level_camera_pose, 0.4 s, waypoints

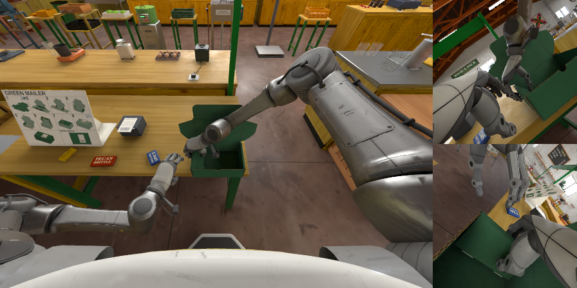R -101 614 410, 1 99 17, -100 0 3, 36, tips 14 25 133, 25 77 135, 6 77 135, -12 75 131. L -165 568 307, 10 81 57, -14 58 -80, 71, tips 12 -7 134, 25 -94 136, 7 -95 135, -11 -95 132. Base. Head 0 52. Camera 1462, 0 78 62, 100 0 0
R475654353501599517400500503036t500500500i500500500m500500500r500500500 L459642327510581557486558420071t500500500i500500500m500500500r500500500 B500500500 E500500

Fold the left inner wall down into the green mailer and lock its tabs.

R475657352500599517400500503027t501506499i500495500m500498500r500498500 L450639327515586549474551418071
